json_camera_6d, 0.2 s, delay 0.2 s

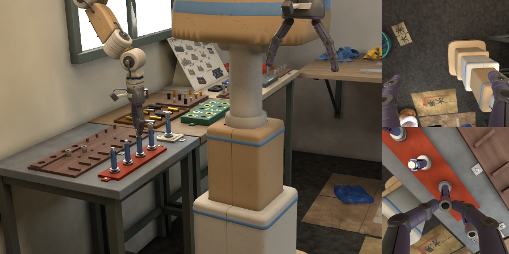R -175 7 1792, 4 95 32, -37 -28 89, 16, tips 0 -17 146, 0 16 147. L 239 -139 1160, 3 95 30, -84 -14 53, 126, tips 0 75 146, 0 -74 147. Base. Camera 641, -3 -95 -30
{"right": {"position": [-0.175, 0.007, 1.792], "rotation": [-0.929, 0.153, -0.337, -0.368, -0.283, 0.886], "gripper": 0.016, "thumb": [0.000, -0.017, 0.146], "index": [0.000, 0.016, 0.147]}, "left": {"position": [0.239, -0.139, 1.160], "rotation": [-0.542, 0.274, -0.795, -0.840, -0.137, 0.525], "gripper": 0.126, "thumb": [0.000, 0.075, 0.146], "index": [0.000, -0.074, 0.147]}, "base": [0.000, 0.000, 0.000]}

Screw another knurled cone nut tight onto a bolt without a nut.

{"right": {"position": [-0.175, 0.007, 1.793], "rotation": [-0.957, -0.056, 0.286, 0.288, -0.315, 0.904], "gripper": 0.001, "thumb": [0.000, -0.010, 0.144], "index": [0.000, 0.008, 0.143]}, "left": {"position": [0.239, -0.139, 1.160], "rotation": [-0.542, 0.273, -0.795, -0.840, -0.138, 0.525], "gripper": 0.126, "thumb": [0.000, 0.075, 0.146], "index": [0.000, -0.074, 0.147]}, "base": [0.000, 0.000, 0.000]}
